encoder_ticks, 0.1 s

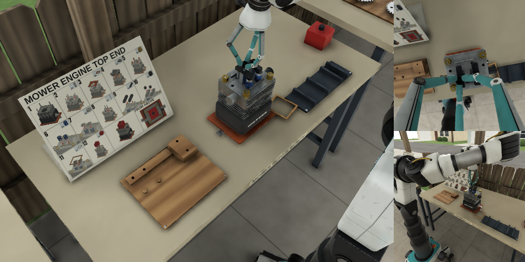R joints 125 59 -123 124 99 -75 -163, 512 -269 269, 8 2 -100, -73 -68 -7, 11, tips 0 -12 198, 11 6 199, -10 6 199. Torso joints 406. Base. Camera 66 477 1024, 40 -47 -79, -76 -65 0
3465,2715,646,3454,3170,1197,193,11,0,-12,198,11,6,199,-10,6,199,406,0,0,2048

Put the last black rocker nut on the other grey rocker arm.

3465,2713,646,3452,3167,1193,181,0,0,-4,196,-2,0,194,2,-1,194,406,0,0,2048
